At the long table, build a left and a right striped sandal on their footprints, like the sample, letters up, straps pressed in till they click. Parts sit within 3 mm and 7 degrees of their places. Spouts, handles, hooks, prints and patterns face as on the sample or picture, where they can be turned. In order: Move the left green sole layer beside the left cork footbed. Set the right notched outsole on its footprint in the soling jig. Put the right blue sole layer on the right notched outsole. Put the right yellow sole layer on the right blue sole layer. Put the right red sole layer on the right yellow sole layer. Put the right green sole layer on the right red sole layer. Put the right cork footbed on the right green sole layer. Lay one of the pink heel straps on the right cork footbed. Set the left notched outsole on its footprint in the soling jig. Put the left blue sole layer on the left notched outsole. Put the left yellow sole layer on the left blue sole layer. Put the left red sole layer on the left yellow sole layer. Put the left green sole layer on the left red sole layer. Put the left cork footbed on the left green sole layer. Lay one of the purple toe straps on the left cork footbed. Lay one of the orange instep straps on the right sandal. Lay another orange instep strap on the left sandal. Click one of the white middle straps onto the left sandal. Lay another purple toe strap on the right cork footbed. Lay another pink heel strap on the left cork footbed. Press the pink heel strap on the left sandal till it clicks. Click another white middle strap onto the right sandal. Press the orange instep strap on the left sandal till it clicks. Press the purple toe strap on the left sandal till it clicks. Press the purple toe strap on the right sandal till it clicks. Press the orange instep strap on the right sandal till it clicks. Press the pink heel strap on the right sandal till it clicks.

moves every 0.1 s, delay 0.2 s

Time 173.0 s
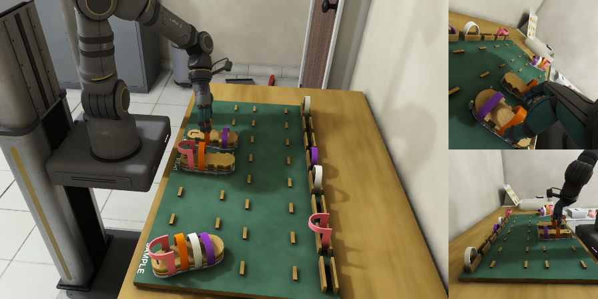C538 R490641463513599499492500400059t513504605i517575606m503575605e430553451

R553495466e512503552
R560497461e520510565
R565497459499500499500e531517567
R568497457
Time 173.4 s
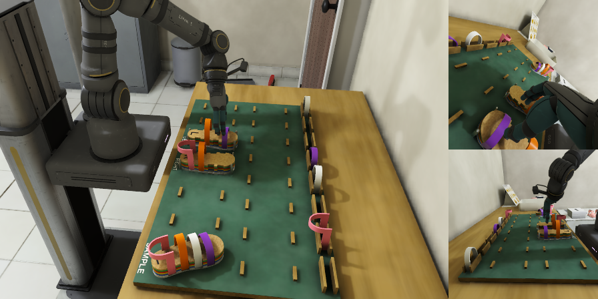C538 R502638455512599499492500400059t513504605i517575606m503575605e431553457

R569499456
R568501456
R568502456
R567502456500500499500
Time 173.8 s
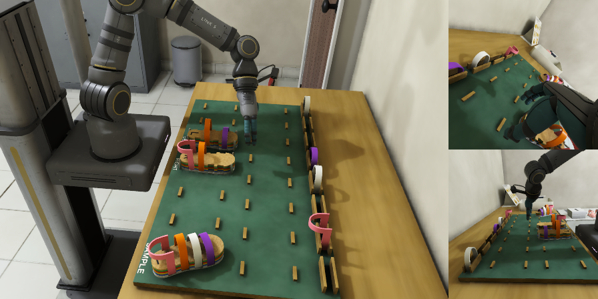C538 R525637441513599498491499400059t513504605i517575606m503575605e447561478

R567502456
R564502458
R560503461
R549504468
